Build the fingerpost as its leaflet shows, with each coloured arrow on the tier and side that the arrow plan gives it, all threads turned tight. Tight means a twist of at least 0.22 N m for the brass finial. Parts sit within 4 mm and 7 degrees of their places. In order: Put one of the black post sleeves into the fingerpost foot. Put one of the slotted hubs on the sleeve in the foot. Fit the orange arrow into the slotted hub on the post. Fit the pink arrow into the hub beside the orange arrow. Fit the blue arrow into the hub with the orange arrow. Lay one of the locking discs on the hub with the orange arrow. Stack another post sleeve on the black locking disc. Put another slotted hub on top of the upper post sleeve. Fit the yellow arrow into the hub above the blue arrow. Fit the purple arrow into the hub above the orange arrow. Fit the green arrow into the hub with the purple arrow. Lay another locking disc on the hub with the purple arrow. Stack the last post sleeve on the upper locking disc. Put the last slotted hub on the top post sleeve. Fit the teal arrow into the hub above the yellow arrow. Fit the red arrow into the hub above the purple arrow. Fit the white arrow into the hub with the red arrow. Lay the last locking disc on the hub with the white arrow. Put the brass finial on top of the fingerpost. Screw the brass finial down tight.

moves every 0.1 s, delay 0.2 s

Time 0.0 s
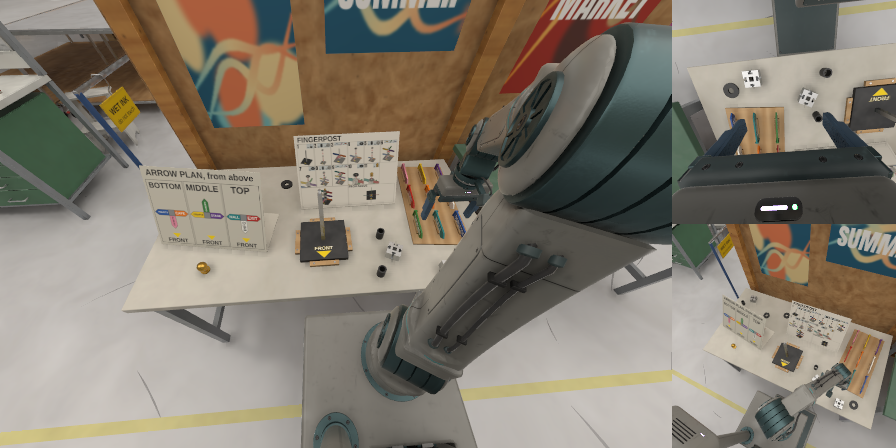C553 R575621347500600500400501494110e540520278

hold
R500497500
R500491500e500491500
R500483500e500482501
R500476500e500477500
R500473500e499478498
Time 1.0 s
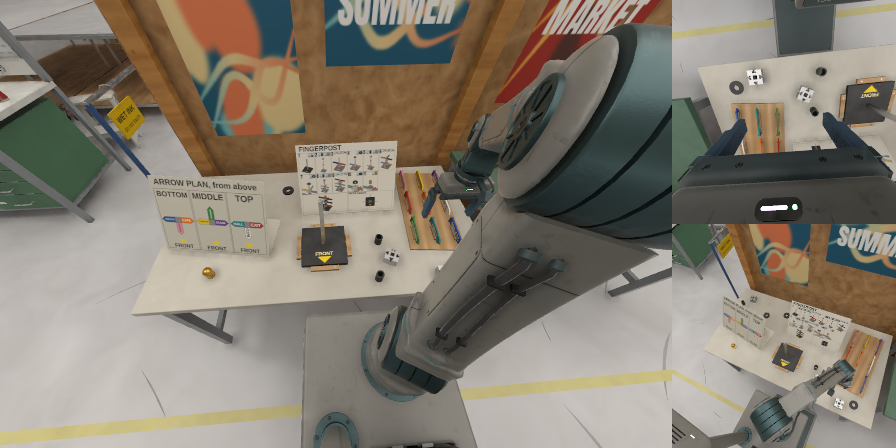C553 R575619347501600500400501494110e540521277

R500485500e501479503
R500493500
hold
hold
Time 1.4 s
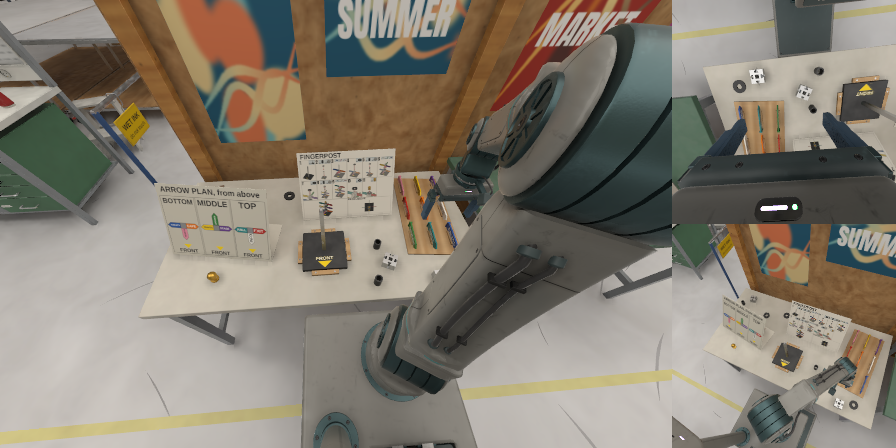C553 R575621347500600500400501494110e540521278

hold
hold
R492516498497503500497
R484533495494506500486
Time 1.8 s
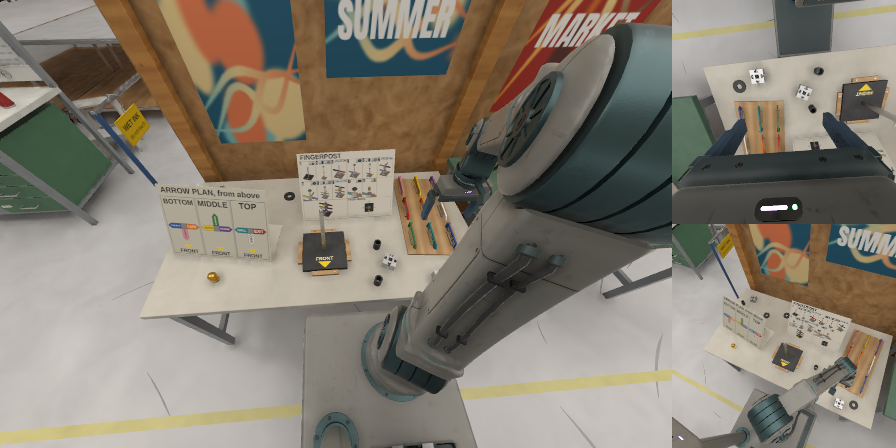C553 R575621347500600500400500495110e540520278

R478546493487512500500
R476550491482517501489
R473552490479520503500
R472552490479521504489
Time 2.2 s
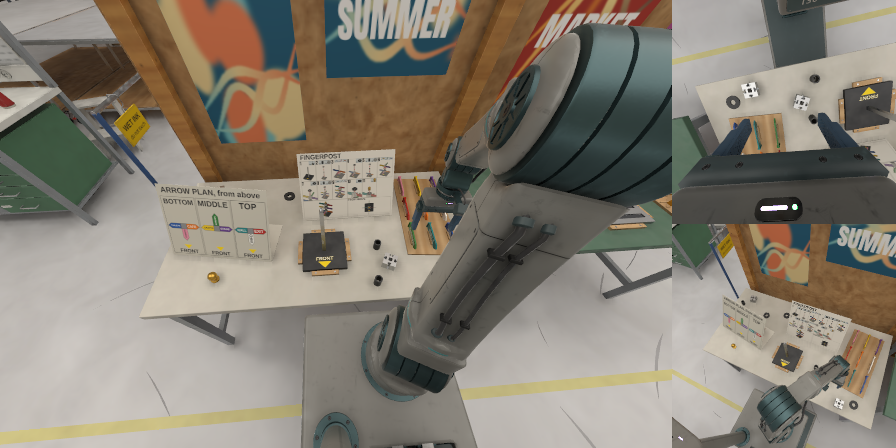C553 R569633345500600491400500504096e543522286

R472551490479522506500
R471551490480522508489e521537560
R471551491481521509500e524543557
R471550492482521511491
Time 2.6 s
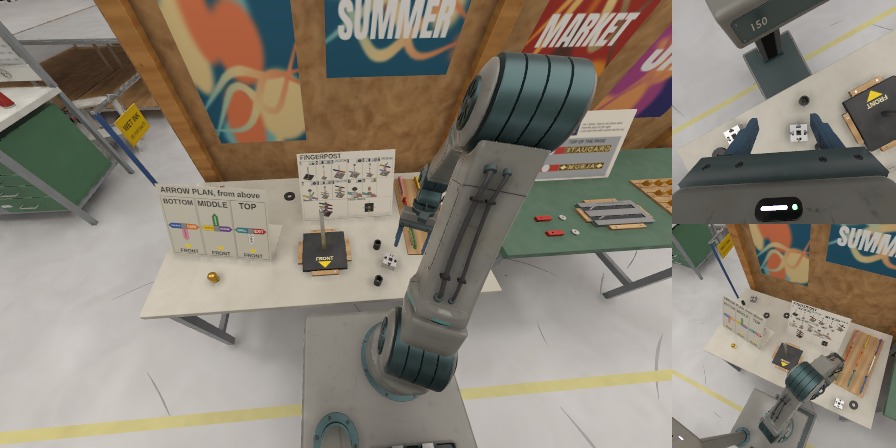C553 R556657341484590460407500538063e549532312

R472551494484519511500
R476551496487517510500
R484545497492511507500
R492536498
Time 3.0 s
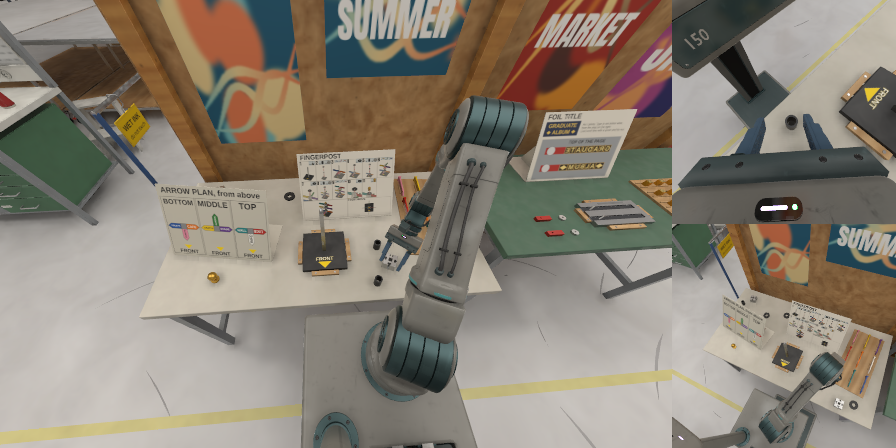C553 R544679338458574447422500562054e559552334

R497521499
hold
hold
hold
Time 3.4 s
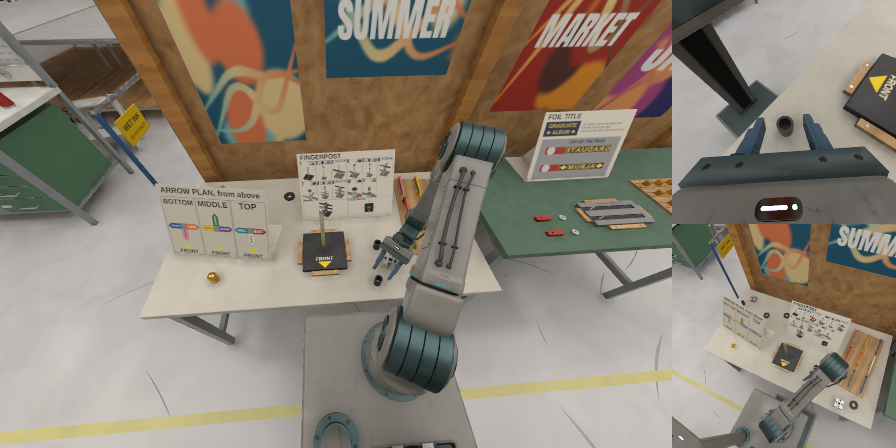C553 R541692337451569447426500567054e565568344

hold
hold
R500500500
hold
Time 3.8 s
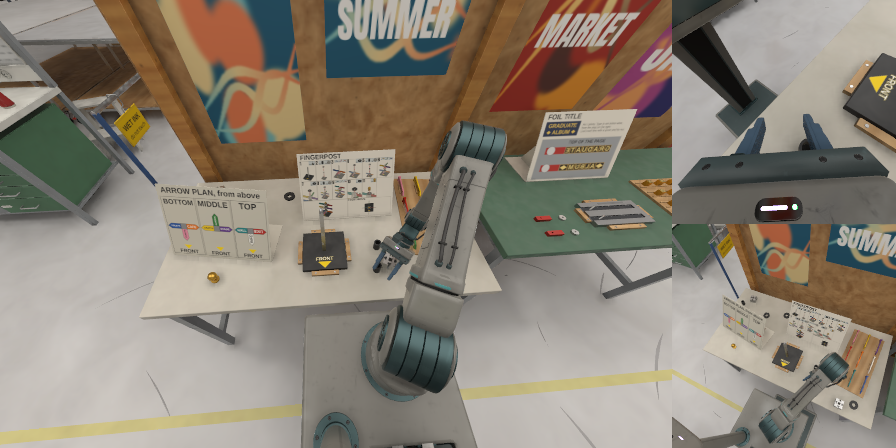C553 R541692337452569447426500567054e565567344

hold
R501489507500503500500
R502480515500508500500
R503484528500516500500
R503496535500521500500
R503511528500516500500
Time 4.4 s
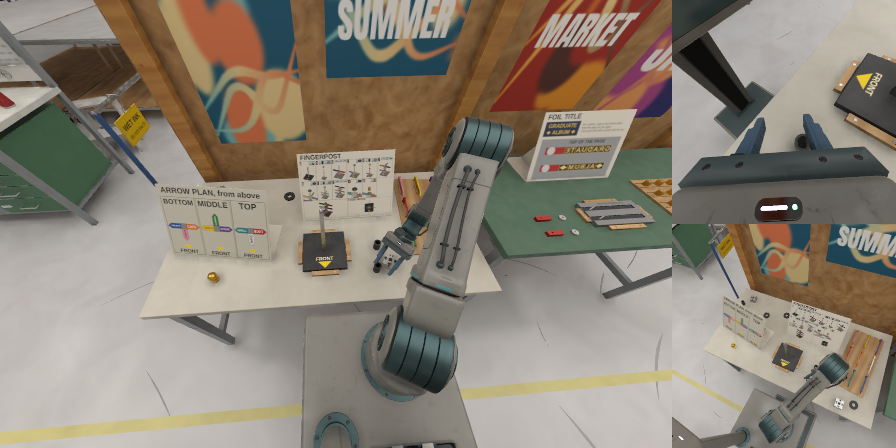C553 R542687342448570451432500573054e565564342

R501519513
R499516503
hold
R500500500500500500500
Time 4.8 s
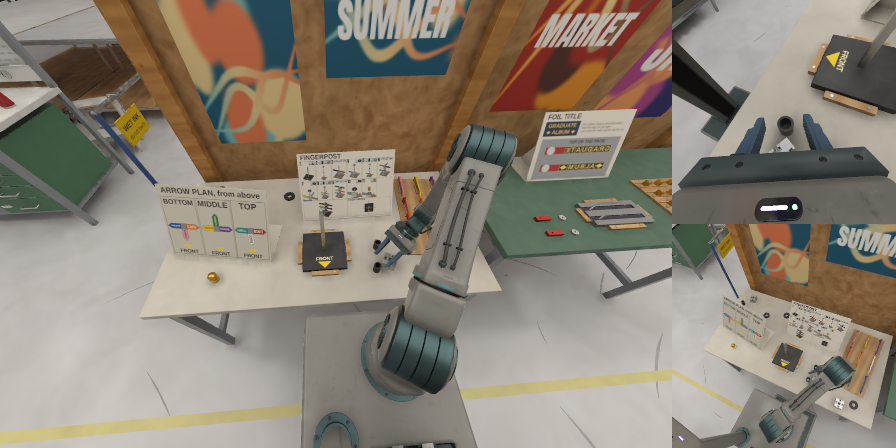C553 R542691351440570461446500584054e570568342

hold
R500500500
hold
hold
hold
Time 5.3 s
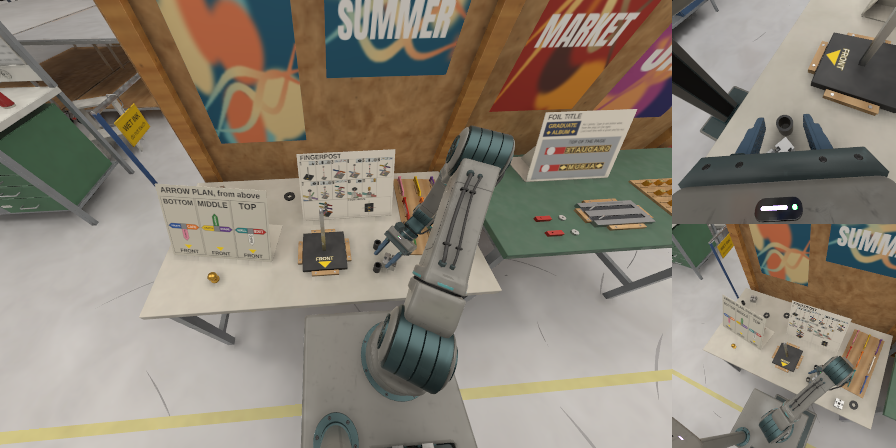C553 R542692351440570461446500584054e570570343

R497514497
R493528494
R492532494
R494526496
R496515498
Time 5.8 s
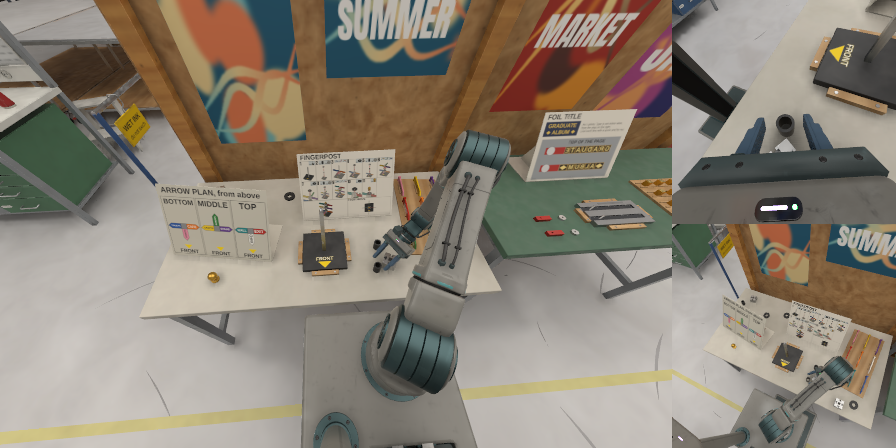C553 R541698350440569461446500584054e571574345

hold
R500500500
R500500499500500500460
R500500500500500500460
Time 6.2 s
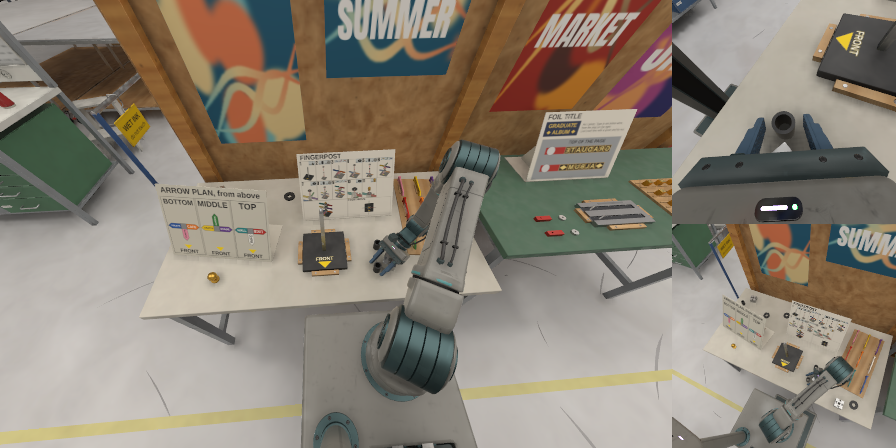C553 R539705349440569461446500584054e571580348

R500500500500500500460
R500500500500500500471
hold
hold
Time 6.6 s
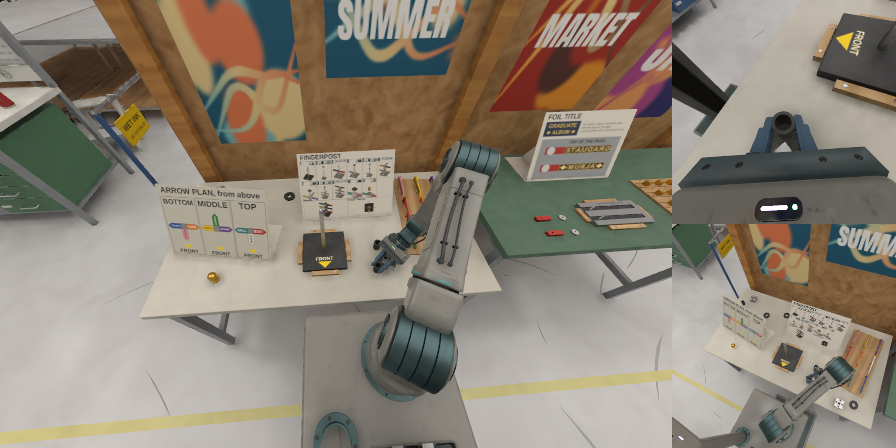C553 R539705349440569461446500584028e571580348

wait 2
R500479501
R498458502500501500500
R491444506500504500500
R482441511500508501500
R474442517500511500500
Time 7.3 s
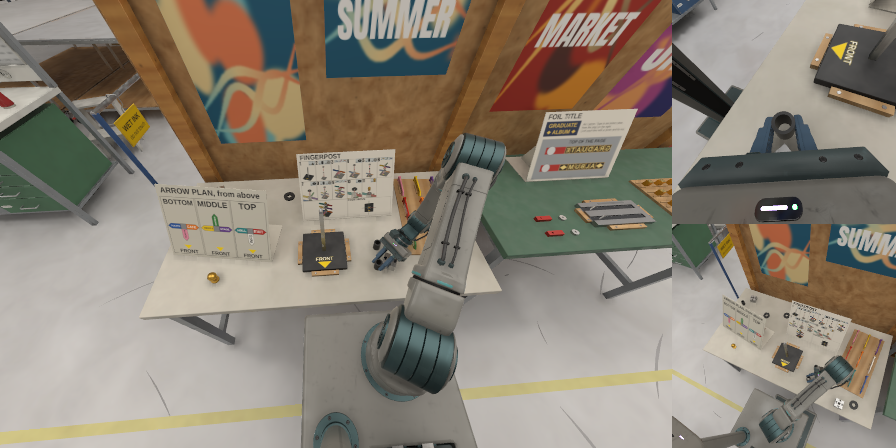C553 R539699349440570461446500584028e570573344

R469444520499513500500
R467445522499514501500
R467446523500515501500
R467446522500515501500
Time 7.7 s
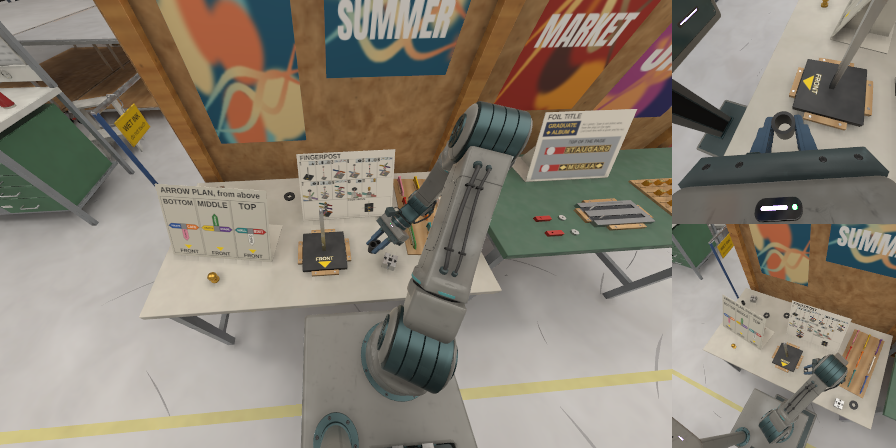C553 R529673356435570471459500591028e562553334

R467446522500515500500
R466447523500514500500
R466449521500513501500
R466460516500509501500
